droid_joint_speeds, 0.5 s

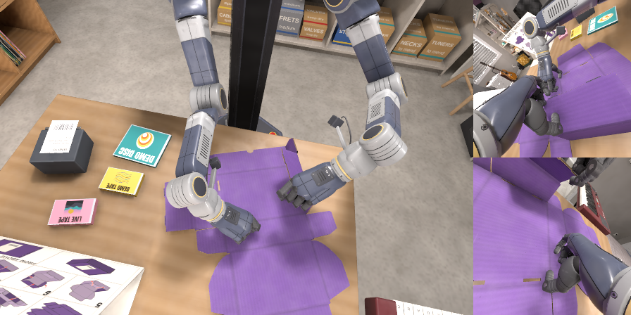R joints -14 46 25 53 19 -87 -78, 591 -75 758, 1 1 -100, 30 95 1, 24, tips 15 19 106, 16 74 107, 6 43 74, -10 40 66, -21 40 59. L joints 33 54 -59 78 76 -73 -42, 544 68 864, 5 -13 -99, -32 94 -14, 26, tips 17 -18 107, 16 -76 108, 6 -44 74, -10 -40 66, -21 -39 60. Torso joints 515. Base. Camera 786 -120 1475, -50 6 -86, 3 100 5

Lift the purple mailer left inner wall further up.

[0.00, 0.00, 0.00, 0.00, 0.00, 0.00, 0.00, 0.64, 0.002, -0.001, 0.000, 0.000, 0.002, 0.000, 0.000, 0.000, 0.000, 0.000, 0.000, 0.000, 0.000, 0.000, 0.000, 0.05, 0.26, 0.17, -0.59, 0.30, -0.22, -0.57, 0.72, 0.000, 0.000, 0.000, 0.000, 0.000, 0.000, 0.000, 0.000, 0.000, 0.000, 0.000, 0.000, 0.000, 0.000, 0.000, 0.002, 0.000, 0.000, 0.000]
